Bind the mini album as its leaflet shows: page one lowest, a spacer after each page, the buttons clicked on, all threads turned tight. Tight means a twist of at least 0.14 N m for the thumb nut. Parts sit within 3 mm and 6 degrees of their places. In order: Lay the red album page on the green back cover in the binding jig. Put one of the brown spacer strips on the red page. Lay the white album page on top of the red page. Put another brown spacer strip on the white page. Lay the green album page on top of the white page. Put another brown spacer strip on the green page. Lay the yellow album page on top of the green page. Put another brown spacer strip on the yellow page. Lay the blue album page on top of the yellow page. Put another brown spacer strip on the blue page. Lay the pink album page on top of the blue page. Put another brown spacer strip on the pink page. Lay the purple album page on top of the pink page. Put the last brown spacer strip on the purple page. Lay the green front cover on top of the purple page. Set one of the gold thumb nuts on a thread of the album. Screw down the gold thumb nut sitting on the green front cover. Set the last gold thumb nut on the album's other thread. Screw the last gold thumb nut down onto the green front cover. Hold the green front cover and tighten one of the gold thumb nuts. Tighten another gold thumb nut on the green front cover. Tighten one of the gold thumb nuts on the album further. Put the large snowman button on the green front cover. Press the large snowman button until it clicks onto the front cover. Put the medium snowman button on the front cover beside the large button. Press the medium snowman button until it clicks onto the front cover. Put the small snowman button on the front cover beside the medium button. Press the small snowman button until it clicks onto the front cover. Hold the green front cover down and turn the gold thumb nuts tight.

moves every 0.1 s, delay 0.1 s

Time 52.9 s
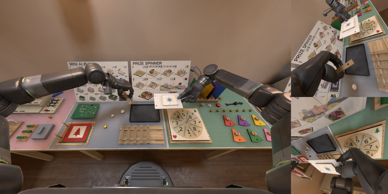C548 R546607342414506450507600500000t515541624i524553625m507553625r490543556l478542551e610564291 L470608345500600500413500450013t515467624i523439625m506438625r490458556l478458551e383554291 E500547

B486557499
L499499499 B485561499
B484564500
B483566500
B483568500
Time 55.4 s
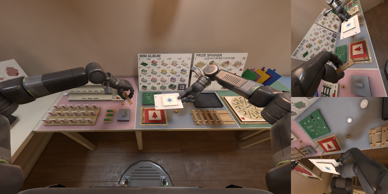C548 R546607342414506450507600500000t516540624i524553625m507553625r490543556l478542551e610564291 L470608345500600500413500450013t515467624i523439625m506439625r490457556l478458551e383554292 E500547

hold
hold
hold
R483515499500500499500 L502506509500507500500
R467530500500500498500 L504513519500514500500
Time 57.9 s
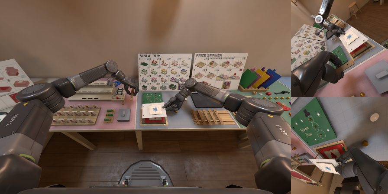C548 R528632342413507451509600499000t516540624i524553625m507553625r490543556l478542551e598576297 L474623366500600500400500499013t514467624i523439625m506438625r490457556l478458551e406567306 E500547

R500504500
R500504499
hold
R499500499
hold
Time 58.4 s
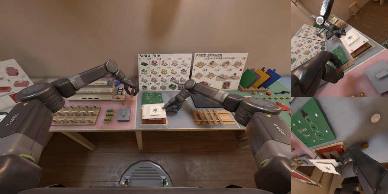C548 R528633342413508451509600499000t515540624i524553625m507553625r490543556l478542551e598577298 L474623366500600500400500499013t514467624i523439625m506438625r490457556l478458551e406567306 E500547

hold
R500500499500500498500
R499500498500500496500
R499500498500500494500
R499501499500500494500
R499501499500500495500
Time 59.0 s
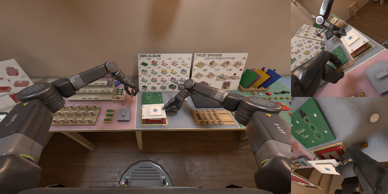C548 R528634342414512451515599499000t515540624i524553625m507553625r490543556l478542551e598576298 L474623366500600500400500499013t514467624i523439625m506438625r490457556l478458551e406567306 E500547

R498501499500500495500
R498502499500500494500 Lt502487496
R498503499500500493500
R497504499500500493500
R497504499501500494500
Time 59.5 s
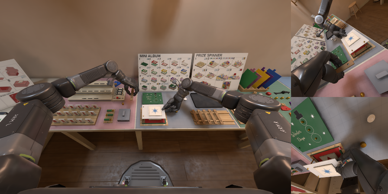C548 R527636342416521451525597499000t515541624i524552625m507554625r490543556l478542551e596574300 L474623366500600500400500499013t515467624i523439625m506439625r490457556l478458551e406567306 E500547

Rt503514495m498491495
R499499498500500499500
hold
R499499499
hold
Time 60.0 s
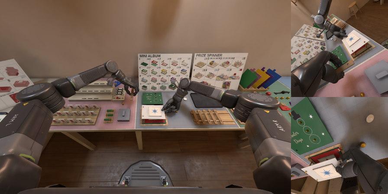C548 R527638342417526451530595499000t514541624i524552625m506555625r490543556l478542551e596573300 L474623366500600500400500499013t515467624i523439625m506439625r490457556l478458551e406567306 E500547

hold
R499498499501500499500
R499496499501500498500
R500495499501500497500
R500496499501500497500
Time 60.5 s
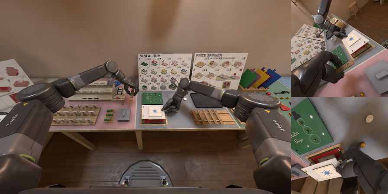C548 R527637342417528451532595500000t514541624i524552625m506555625r490543556l478542551e596572300 L474623366500600500400500499013t515467624i523439625m506439625r490457556l478458551e406567306 E500547

R500496499501500497500
R500496499501500498500t505514495m500491496
R500496499502500498500
R500496499502499497500
R501496500
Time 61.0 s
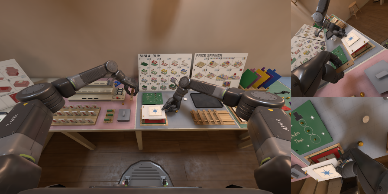C548 R527635342419532451536593502000t515541624i524553625m507554626r490543556l478542551e597570301 L474623366500600500400500499013t515467624i523439625m506439625r490457556l478458551e406567306 E500547

R501497499501500497500
R500498499501500496500
R499499499501500495500
R499500499500500494500
R499500499500500494500
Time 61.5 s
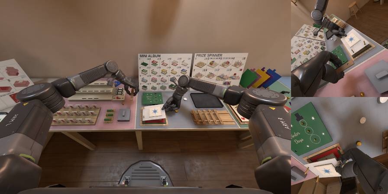C548 R528635342422539452543590504000t516540624i524553625m507554625r490543556l478542551e596568302 L474623366500600500400500499013t515467624i523439625m506439625r490457556l478458551e406567306 E500547

R499500499500500494500
R499500499500500494500
R498500499500500494500
R498500499500500494500e493493505
R498500499500500494500
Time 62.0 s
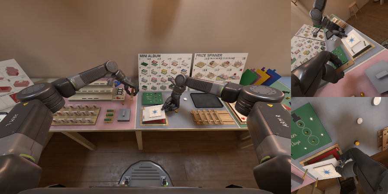C548 R527636342427547451552585504000t516540624i524553625m507554626r490543556l478542551e593565304 L474623366500600500400500499013t515467624i523439625m506439625r490457556l478458551e406567306 E500547

R498500500500500494500
R498500499500500494500
R498500499501500495500
R498500499501500497500
Rt503514495i498493497m499490494
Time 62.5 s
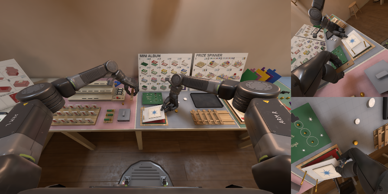C548 R526637342432555452561579504000t515541624i524552625m507554626r490543556l478542551e590563306 L474623366500600500400500499013t515467624i523439625m506439625r490457556l478458551e406567306 E500547

hold
hold
Rt502507498i499497499m499495498
Rt500501500i500500501m499500500
Rt500499500i500501500m500501500
Rt500498500i500501500m500501500
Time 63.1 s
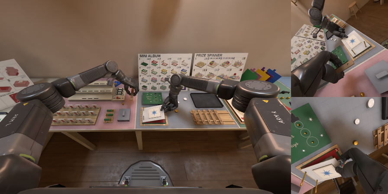C548 R526637343432555452561579504000t515539624i524554626m507556626r490543556l478542551e590563306 L474623366500600500400500499013t515467624i523439625m506439625r490457556l478458551e406567306 E500547

Rt500498499i500502499m500502499
Rt500497500i500503500m500503500
Rt501497500i500503500m500503500
Rt501498500
hold
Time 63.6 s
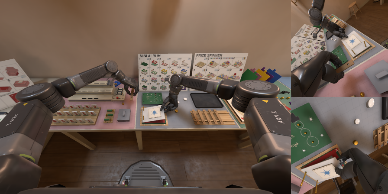C548 R526637342432555452561579504008t515536624i524557626m507560626r490543556l478542551e590563306 L474623366500600500400500499013t515467624i523439625m506439625r490457556l478458551e406567306 E500547

hold
R500500498503499500500
R500504497508497501500
R501507497511495501500
R501508497512495501500
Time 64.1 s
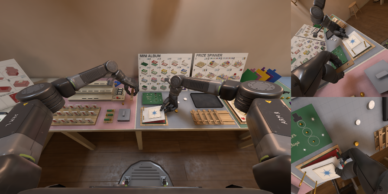C548 R526639342433558454560579512008t516536624i524557626m507560626r490543556l478542551e592563305 L474623366500600500400500499013t515467624i523439625m506439625r490457556l478458551e406567306 E500547

R501508497513495501500
R501508497513495501500t500501500i500500499
R502506498510496501500
R507501500505498501500t500502500
R510498502t499503500i499498500
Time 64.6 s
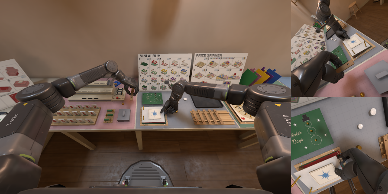C548 R528643342435565461556576533009t515535624i525559625m507560626r490543556l478542551e599563301 L474623366500600500400500499013t515467624i523439625m506439625r490457556l478458551e406567306 E500547

R511496503e504495498
R512490503t499500500i500499500 Lm499507497
R513480503t500499500
R513473502502497499500 L504499493
R512470501506491497500 L512499482500500501500e495495498
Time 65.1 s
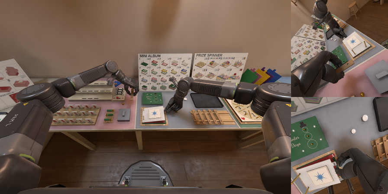C548 R535636344436566461556575535007t515536624i524557625m507560626r490543556l478542551e603559298 L475623365500600500400500499013t515467624i523439625m506439624r490457556l478458551e406567306 E500547

R510475499511484495500i500502500r500499501l500499501 L518500474
R505483497517476493500t500499500r500499502 L519500472500500501500
R502491495520472492500m499500499r500498506l501498505 L519501472500500501500
R501493495520471492500r500499504l500499504e507489494 L519501472500500501500
R501494494520471492500l501499506e509490492 L519501472500500501500
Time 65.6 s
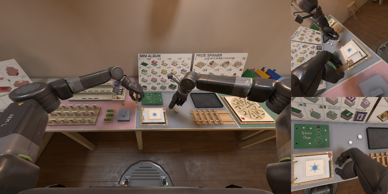C548 R539629343463585462539551576009t515535624i524559625m506560625r490541561l478540555e607552295 L485624351498600500400498499013t515467624i523439625m506439624r490457556l478458551e403565305 E500547

R501494493521470492500r500498503e508493492 L519501472500501501500
R501495493520470492500m500499500r500498503l501499504 L518502475500501501500
R502495493520471492500r500499503l500500502 L515505479
R502495492521471492500r500500502l500500501 L510508485
R501495491521471492500i499500500 L504513492e503503501
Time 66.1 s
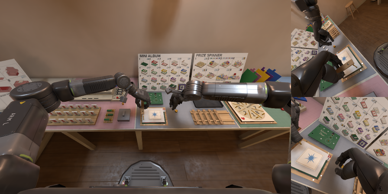C548 R541627341491598483498517598009t515535624i524559625m506559625r490539564l479539559e612550290 L494626340496600500400496499013t515467624i523439625m506439624r490457556l478458551e404564306 E500547

R501497493516477494500r500501501 L501512497e503503501
R500498497507489497500r500501501 L500505499500500500500
hold
Lt500487496i499507498m500505498
hold
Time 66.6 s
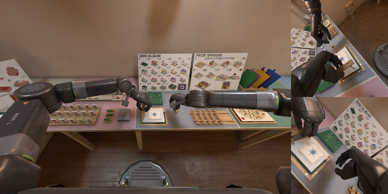C548 R542626339500600500473500596009t515535624i523559625m506559625r490540566l479539559e617550285 L494630339496600500400496500013t515467624i523439625m506439624r490457556l478458551e405566306 E500547

hold
L499500499
L499502500500500501500
L499504500
L499504499500500501500
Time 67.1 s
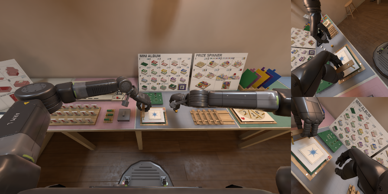C548 R542626339500600500473500596009t515535624i523559625m506559625r490540566l479539559e617550285 L494631339495600500400495500013t514467624i523439625m506439625r490457556l478458551e405566306 E500547

L499504499
L500503499500500501500
L500503499
L499502500
L499503499
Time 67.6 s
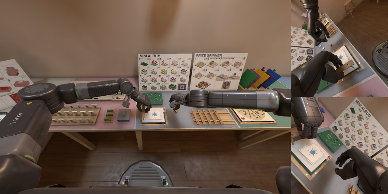C548 R542626339500600500473500596009t515535624i523559625m506559625r490540566l479539559e617550285 L494633339494600500400494500013t514467624i523439625m506439625r490457556l478458551e406567306 E500547

L500503499
L500503499
L499502499
hold
hold
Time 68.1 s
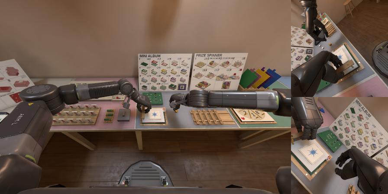C548 R542626339500600500473500596009t515535624i523559625m506559625r490540566l479539559e617550285 L494635339494600500400494500013t514467624i523439625m506439625r490457556l478458551e406568306 E500547

hold
L500507499
L500515499502499500500
L500519498502499501500
L500517499502499501500
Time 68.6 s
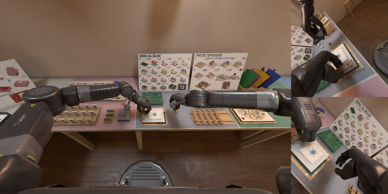C548 R542626339500600500473500596009t515535624i523559625m506559625r490540566l479539559e617550285 L494640339493600501400493499013t514467624i523439625m506439625r490457556l478458551e407571306 E500547

L500511499
L500505499t502490497i500502500m500503500
L501501499t501508503i501494503m501496503r500503510l501503509
Lt500510503i501494502
Lt500512503
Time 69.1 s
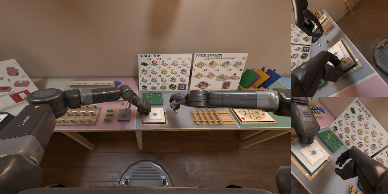C548 R542626339500600500473500596009t515535624i523559625m506559625r490540566l479539559e617550285 L494644339493600502400493498004t515462623i523443624m506442624r490459561l478461555e408573306 E500547

Lt500504501i501496501m500498500r500500502l500500502
R501498500501498500500i500499500m500499500 Lt500502500i501495501m500497500
R510493505504491498500t501503499 Lt500505500i501489501m500491500
R520487511506484496500t500500501 Li501488500m500493500
R525483514508481495500t501503499i500499499m500498499e514485480 Li500488501
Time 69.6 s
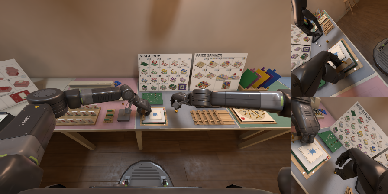C548 R547623342503600505461497592007t515537624i523558625m506558625r490540566l479539559e620549281 L494644339493600502400493498024t515473625i524434625m506433625r490460566l478461559e408572306 E500547

R525483514508480495500t501509497i499496498m500496498r500500497l500500498 L499498499i500491501
R524484514507479495500t500499500i500500501m500501500r500500501l501500500 L499490499
R524484514507479494500m500502501r500500501l500500501e510497482 L499480499e498486502
R524484514508479494500i501502501e509504484 L499475500i500504500
R525485513508479495500e507502485 L499475499i500506499
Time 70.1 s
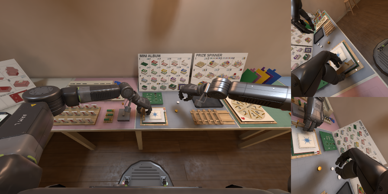C548 R559616350508598519431491572006t515537624i523558626m506558625r490540566l479539560e624544273 L494639339493600502400493498031t515474625i524426626m506432625r490460566l478461559e407570306 E500547

R524484513508480495500e506502488 L500476497
R524485513508481495500e506509491 L500476495i500503500
R524484513508480494500e503511494 L500472487500501499500
R524485513508479494500 L501470478499501498500
R524484514508478495500 L502469470499501497500
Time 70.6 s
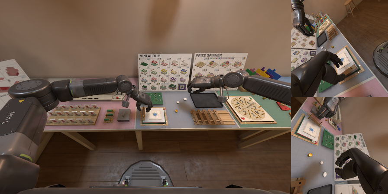C548 R573608359506593536409491541008t515536624i524558625m506558625r490540566l478539560e627547267 L494625335494600502400494499028t515475625i524432626m506432625r490460566l478461559e404562306 E500547

R525484514508479495500 L503469467499502496500
R525483514508479494500 L503468465498502496500
R523484513507480494500 L503470466498501497500
R514490508505487497500 L502480478499501498500t500500499
R505496503502495499500 L500493491
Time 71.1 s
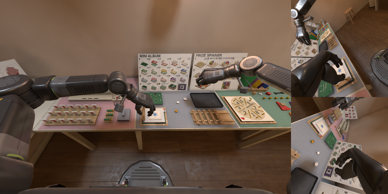C548 R586600367498587550400496504008t515536624i524558625m506558625r490540566l478539560e626551270 L497609318500600501400500501028t515475625i524432626m506432625r490460566l478461559e397556303 E500547

hold
hold
hold
hold
R499498499 B500499500
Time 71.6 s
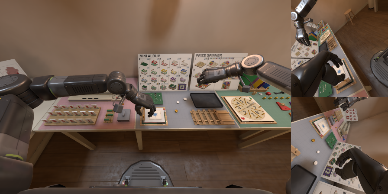C548 R586600367498587550400496502008t515536624i524558625m506558625r490540566l478539560e626551271 L497608317500600500400500502028t515475624i524432626m506432625r490460566l478461559e397555303 E500547

B501495500
B502488500
B503481501
B504474501
B505468501
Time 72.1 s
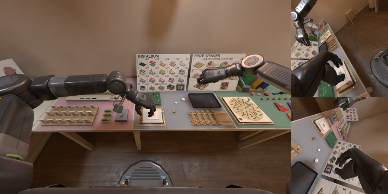C548 R587599367498587550400497502008t515536624i524558625m506558625r490540566l478539560e627551271 L497608317500600500400500502028t515475624i524432626m506432625r490460566l478461559e398555303 E500547

B505462501
B506457501
B507452501
B508448501
B508444501
